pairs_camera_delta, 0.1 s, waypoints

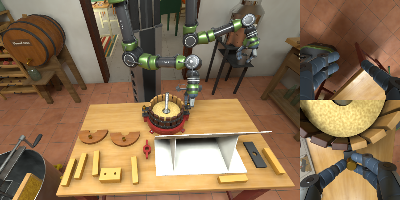R 218 24 844, 2 70 72, -2 -72 70, 7, tips 0 -13 145, 12 11 146, -12 11 147. L 643 -280 1022, 4 73 69, 59 54 -60, 40, tips 0 29 146, 12 -27 147, -12 -28 147. Base. Camera 730, -3 -73 -68

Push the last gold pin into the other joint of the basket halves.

R: position x=+0 y=+6 z=+5 rotation rx=+0.0 ry=+0.0 rz=-0.1 grip=-7 thumb thumb_x=+0 thumb_y=+11 thumb_z=-5 index index_x=+0 index_y=-10 index_z=-4 middle middle_x=+0 middle_y=-12 middle_z=-5 | L: grip=-1 thumb thumb_x=+0 thumb_y=+0 thumb_z=+0 index index_x=+0 index_y=+0 index_z=+0 middle middle_x=+0 middle_y=+1 middle_z=+0 | base forward=+0 left=+0 turn_left=+0.0
